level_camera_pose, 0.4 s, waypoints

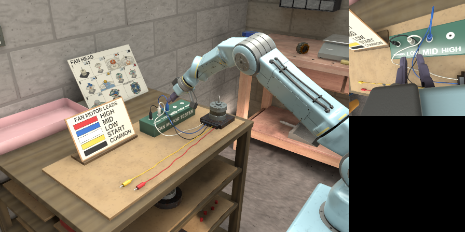R -18 530 1208, -61 76 23, 56 21 80, 19. Base. Camera 1484, 0 45 89, 100 0 0
R495633552439576523556521580019 B500500500

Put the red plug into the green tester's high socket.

R493631531451587511578537551019
